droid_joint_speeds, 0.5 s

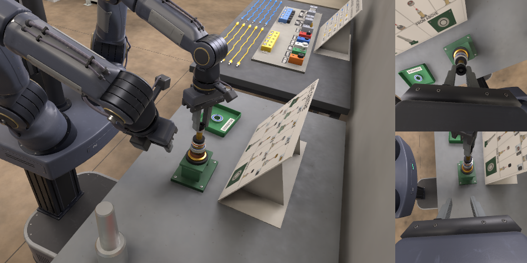R joints -6 18 -10 92 14 71 82, 459 -178 255, 0 50 -86, 100 0 0, 44. L joints -57 53 -51 77 20 72 160, 498 3 201, -1 0 -100, -51 -86 1, 23. Torso joints 482. Base. Camera 715 -659 747, -25 73 -64, 92 38 8

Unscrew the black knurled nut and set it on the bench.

[0.00, 0.00, 0.00, 0.00, 0.00, 0.00, 0.00, 0.60, -0.05, 0.05, -0.11, 0.01, 0.09, 0.01, 0.27, 0.68, 0.000, 0.000, 0.000, 0.000]
